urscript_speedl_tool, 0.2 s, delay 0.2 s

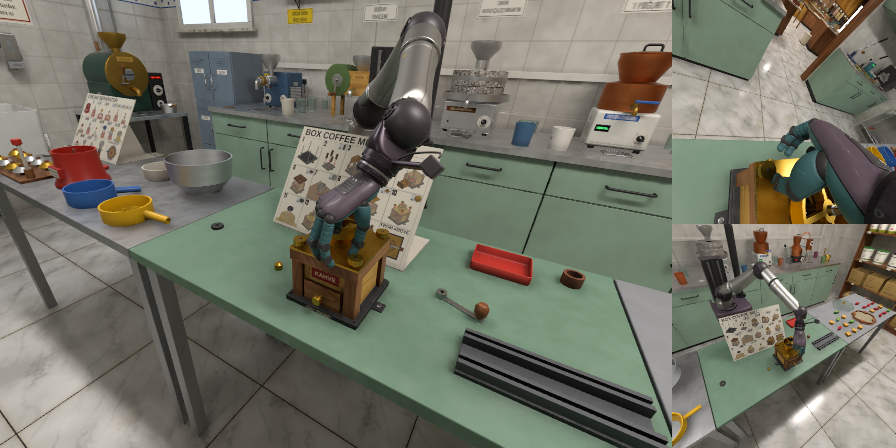R 20 280 445, 0 100 0, -89 0 -45, 32, tips 13 24 124, 23 71 125, 7 71 125, -10 41 66, -21 39 59. Base. Camera 419, 2 45 89, 100 -4 0

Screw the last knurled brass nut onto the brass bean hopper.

speedl(in_tool([0.004, -0.002, 0.002, 0.00, 0.00, 0.00]), a=5)
rq_move(158)
set_thumb([0.006, -0.006, 0.001])
set_index([0.000, 0.000, 0.000])
set_middle([0.000, 0.000, 0.000])
set_ring([0.000, 0.000, 0.000])
set_little([0.000, 0.000, 0.000])
set_base([-0.001, 0.000, 0.00])
